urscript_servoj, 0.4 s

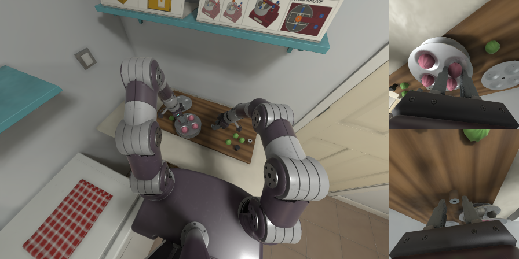R joints -16 31 47 63 48 35 -103, 505 33 74, 9 46 -88, -98 17 -1, 39. L joints 17 25 25 100 32 28 -94, 459 250 117, 17 -21 -96, 77 64 -1, 31. Torso joints 785. Base. Head 18 57. Camera 9 22 767, 51 16 -84, 30 -95 0
servoj([-0.2736, 0.5402, 0.8278, 1.1011, 0.8296, 0.6050, -1.8047]) # right
rq_move(150) # right
servoj([0.2889, 0.4322, 0.4295, 1.7501, 0.5530, 0.4888, -1.6473]) # left
rq_move(172) # left
set_torso([0.785])
set_base([0.000, 0.000, 0.0000])
set_head([0.3069, 0.9997])

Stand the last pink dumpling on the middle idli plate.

servoj([-0.2944, 0.6115, 0.8480, 1.0420, 0.8749, 0.5696, -1.8408]) # right
rq_move(166) # right
servoj([0.2887, 0.4456, 0.4540, 1.7389, 0.5883, 0.4625, -1.6951]) # left
rq_move(176) # left
set_base([0.000, 0.000, -0.0002])
